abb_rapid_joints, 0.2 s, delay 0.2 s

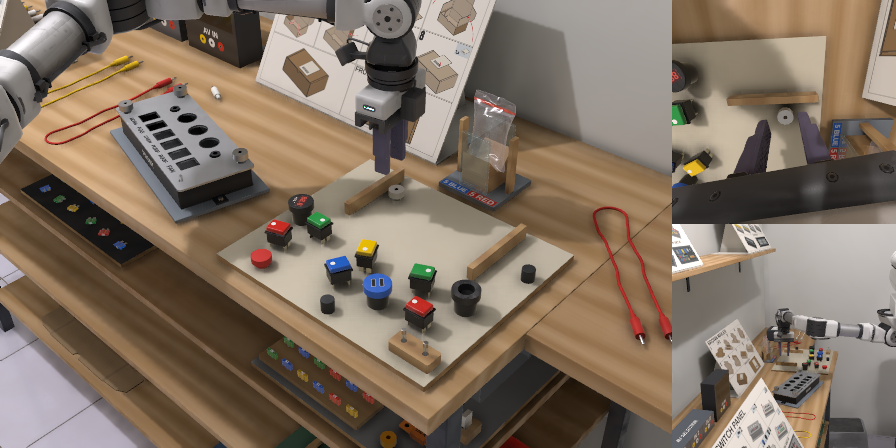R joints -25 99 94 87 81 87 20, 778 -180 75, -1 1 -100, 99 14 0, 33. Torso joints 633. Base. Camera -36 -823 736, 59 54 -60, 66 -75 -4
MoveAbsJ [-24.9,98.8,94.1,87.3,81.1,87.2,20.4], vmax, fine, tool0;
g_MoveTo 32.5;
Set_torso [632.8];
Set_base [0.0,0.0,0.0];

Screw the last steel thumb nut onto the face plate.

MoveAbsJ [-23.7,98.2,94.5,86.6,81.6,86.3,18.8], vmax, fine, tool0;
Set_base [0.0,0.1,0.0];
